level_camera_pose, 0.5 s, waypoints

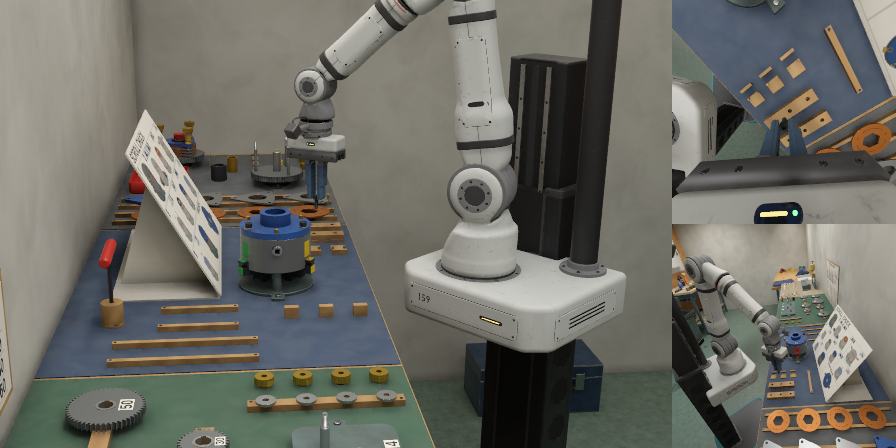R -37 502 1854, 1 100 0, -90 1 43, 12. Base. Camera 611, 0 29 96, 100 -1 0
R491625714501600500410501543012 B500500500

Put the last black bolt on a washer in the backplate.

R482612692500600499415500447000
